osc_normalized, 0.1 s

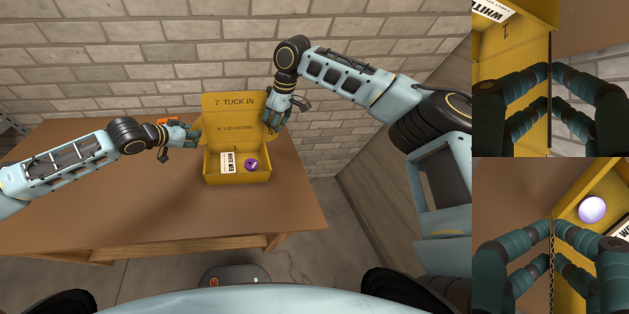R 549 -163 1051, 0 0 -100, -66 75 0, 0, tips 19 -5 130, 19 8 131, -19 7 131, -19 -6 130. L 545 114 1026, 62 -52 -59, 65 76 1, 0, tips 19 5 130, 19 -7 130, -19 -7 130, -19 6 130. Base. Head -3 51. Camera 129 -4 1410, 63 -4 -78, -6 -100 0

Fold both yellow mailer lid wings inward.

[-0.018, 0.029, -0.001, 0.011, -0.016, -0.180, 1.00, 0.000, 0.000, 0.000, 0.000, 0.000, 0.000, 0.000, 0.000, 0.000, 0.000, 0.000, 0.000, -0.013, -0.027, -0.001, -0.003, -0.026, 0.182, 0.99, 0.000, 0.000, 0.000, 0.000, 0.000, 0.000, 0.000, 0.000, 0.000, 0.000, 0.000, 0.000, 0.000, 0.000, 0.000, 0.000, 0.000]
